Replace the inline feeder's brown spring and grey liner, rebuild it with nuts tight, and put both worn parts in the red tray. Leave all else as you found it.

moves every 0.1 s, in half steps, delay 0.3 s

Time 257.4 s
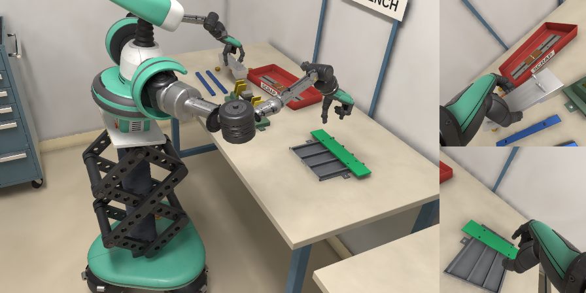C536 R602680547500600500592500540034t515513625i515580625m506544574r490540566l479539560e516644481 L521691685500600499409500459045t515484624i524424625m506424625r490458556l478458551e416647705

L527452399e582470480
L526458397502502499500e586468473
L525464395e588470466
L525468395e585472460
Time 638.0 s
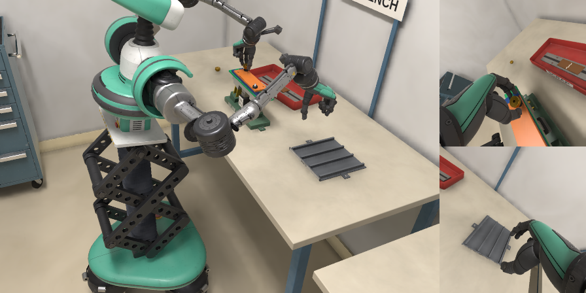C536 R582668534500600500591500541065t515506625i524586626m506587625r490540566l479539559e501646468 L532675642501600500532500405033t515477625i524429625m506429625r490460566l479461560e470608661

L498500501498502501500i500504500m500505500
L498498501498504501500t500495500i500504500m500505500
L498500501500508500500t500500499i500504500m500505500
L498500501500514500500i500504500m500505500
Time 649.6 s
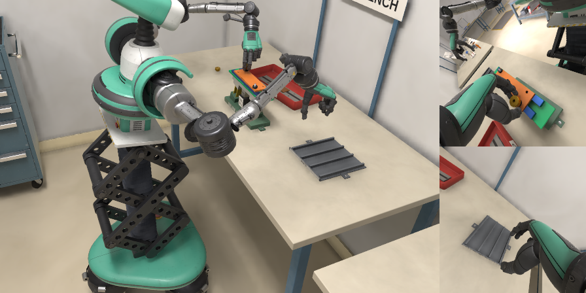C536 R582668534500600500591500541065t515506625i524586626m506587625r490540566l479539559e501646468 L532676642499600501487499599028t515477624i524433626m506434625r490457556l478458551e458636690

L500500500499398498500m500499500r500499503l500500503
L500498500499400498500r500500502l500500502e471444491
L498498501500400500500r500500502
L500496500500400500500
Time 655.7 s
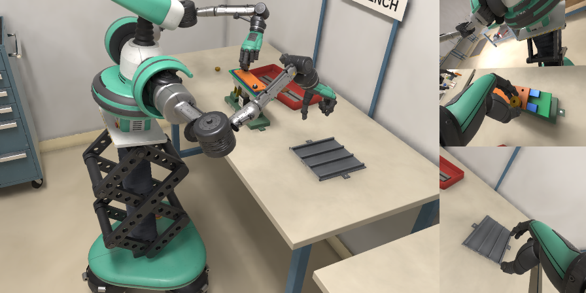C536 R582668534500600500591500541065t515506625i524586626m506587625r490540566l479539559e501646468 L532676641500600501531499595023t514475625i524436626m506437625r490458556l478458551e465638685

L499498498497390499500t500501500i500496500r500501506l500501504e427466527
L499496498497394497500m500499500r500501504l500501503
L497498499499396496500t500499500i500501500r500500503l501501506
L498500501499398498500r500500502e476448492
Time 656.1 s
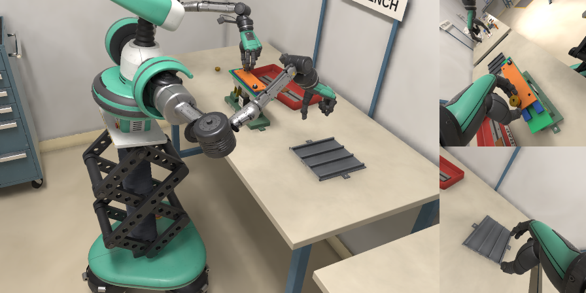C536 R582668534500600500591500541065t515506625i524586626m506587625r490540566l479539559e501647468 L532677642499600502455498589034t515478624i524429626m507430625r490459558l478459552e448634696

L500498500500400500500r500500502
L500496500500398500500r500500502
L501498502502394499500r500500502e536444459
L501498502501392497500r500500502
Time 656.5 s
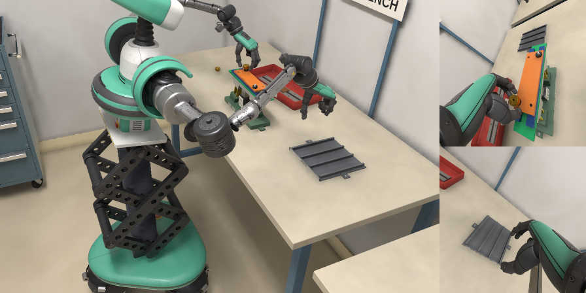C536 R582668534500600500591500541065t515506625i524586626m506587625r490540566l479539559e501646468 L532676642499600500407499536034t515478624i524429626m507429625r490460563l479461558e439625697

L500498500502390499500e564450436
L499498498500390500500
L501500497500390500500e574468422
L499500498500390500500
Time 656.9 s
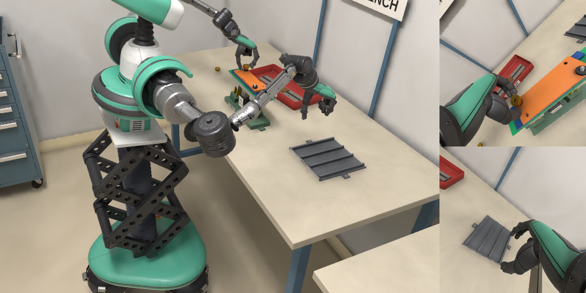C536 R582668534500600500591500541065t515506625i524586626m506587625r490540566l479539559e501646468 L532676642499600500407499464034t515478624i524429626m506429625r490460565l479461559e445614689

L499500498501390502500
L499500496501390502500e564508432
L499500496499406503500
L499500498499430503500
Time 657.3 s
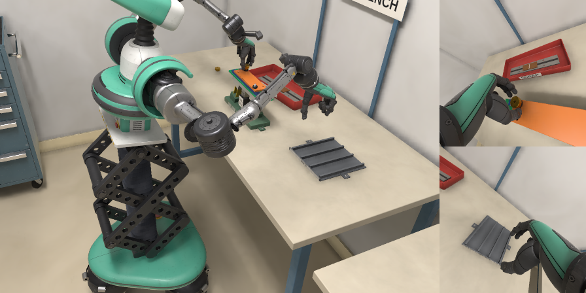C536 R582668534500600500591500541065t515506625i524586626m506587625r490540566l479539559e501646468 L532676642501600499459500409034t515478624i524429626m507429625r490460566l479461559e459608675

L498500501501458502500
L498500501500482500500
L497500499500496500500
hold
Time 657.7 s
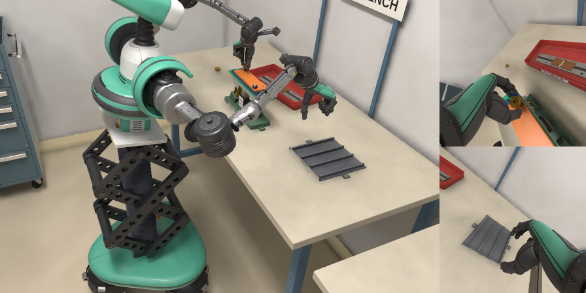C536 R582668534500600500591500541065t515506625i524586626m506587625r490540566l479539559e501646468 L532676642500600499524499403034t515478624i524429626m506429625r490460566l479461559e470611664

Lt500499500i500501500
Lt500495500i500506500m500504501
hold
L499498498500502500500t500495500i500506500m500505500
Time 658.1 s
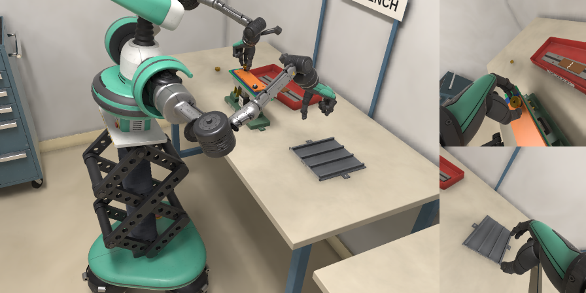C536 R582668534500600500591500541065t515506625i524586626m506587625r490540566l479539559e501646468 L532676642500600500532500405034t515478624i524429626m507429625r490460566l479461559e471611663

L499498498500504500500t500501500i500506500m500506500
L499498498500506500500t500501500i500506500m500506500
L500498500500510500500i500501500m500506500
L500500500500520500500t500497499i499503499m500501499
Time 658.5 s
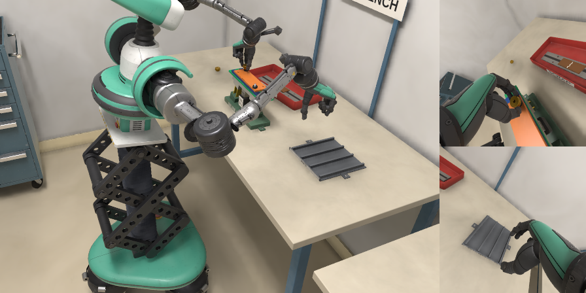C536 R582668534500600500591500541065t515506625i524586626m506587625r490540566l479539559e501646468 L532676642500600500531500405025t515474625i524435626m506433626r490460566l479461559e471611663

L499500498500530500500t501483496i498510497m499507497r500500499l500500499
L499500498500548500500t502472491i497515495m499512494r500500497l500500497e475484520
L500498500500570500500t502475492i498515495l501500497
L500498500500582500500t502476492i498516495r500500497
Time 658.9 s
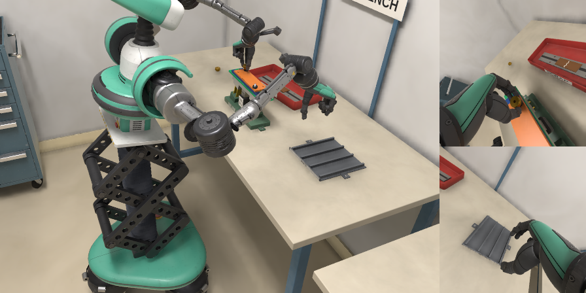C536 R582668534500600500591500541065t515506625i524586626m506587625r490540566l479539559e501646468 L532676642500600500523500403023t515475625i524437626m507438626r490460566l479461559e470611664

L500498500500586500500i498516494r500500497l501499497
L500498500500586500500e446500556
L500500500500586500500r500500497l500500498
L497500499500586500500r500499497l500500498
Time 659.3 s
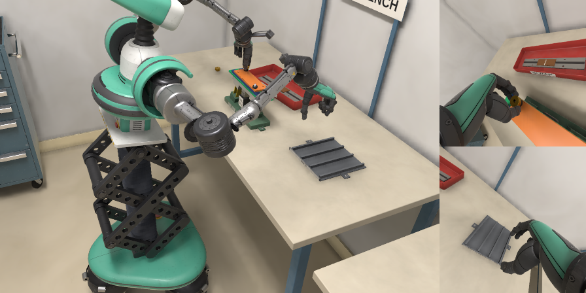C536 R582668534500600500591500541065t515506625i524586626m506587625r490540566l479539559e501646468 L532676642500600500479500402019t515472624i524438626m506439625r490460563l479461557e463608671

L497500499500586500500t502475492l500500498e440526558
L497500499500588500500t503474491i496516494m500512495r500499498l500499498
L497500499500588500500t503471489i496518493m500514494
L497500499499586503500t504468487i496520492m499515493r500499499l500499499e456540542
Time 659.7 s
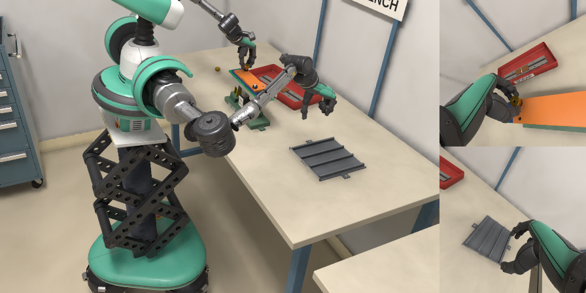C536 R582668534500600500591500541065t515506625i524586626m506587625r490540566l479539559e501646468 L532676642500600500426500433018t515472624i525438626m506439625r490460559l479461554e452611683

L497500499499586503500t504466486i496521492m499516492l500499499
L499500498498586501500r499499499
L499502498498586501500t504467486r499499499e491542521
L499502498498588501500
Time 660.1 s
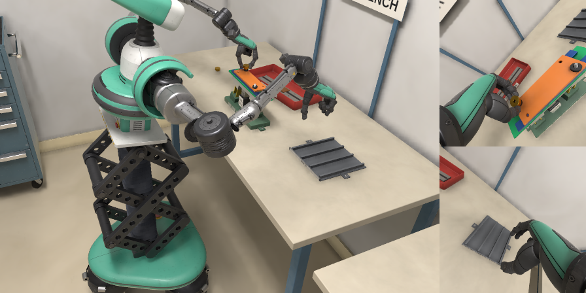C536 R582668534500600500591500541065t515506625i524586626m506587625r490540566l479539559e501646468 L532676642500600501401500488018t515472624i525438626m506439625r490459557l479460552e442618693

L499502498500588500500
L499500498500588500500
L497500499500588500500e545530490
L497500499500580500500t503470489i498519493m500513494r500499499l500499500
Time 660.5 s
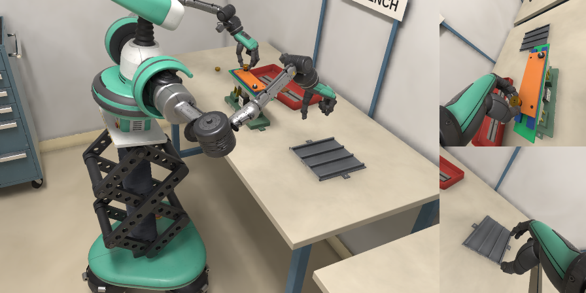C536 R582668534500600500591500541065t515506625i524586626m506587625r490540566l479539559e501646468 L532676642500600500412500548018t515472624i523438626m506439625r490458556l478459551e439626697

L499500498500564500500t503468487i497521492m500514493
L497500499500542500500t501476492i498517494m500510496
L497500499t501474491
Lt501471489i497519493m499513495
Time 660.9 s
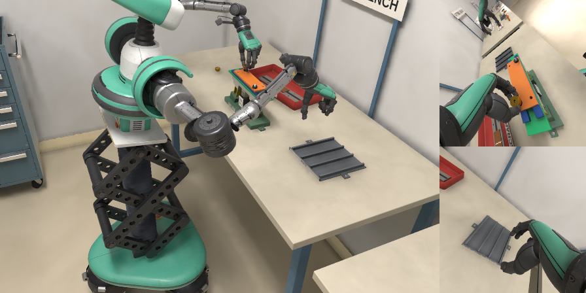C536 R582668534500600500591500541065t515506625i524586626m506587625r490540566l479539559e501646468 L532676642500600500454500589018t516472624i524438626m506439625r490458556l478458551e447633696

Lt502467487i496520492m499514493
Lt502466486m499515493
L499500498500504500500
L499500498501510502500
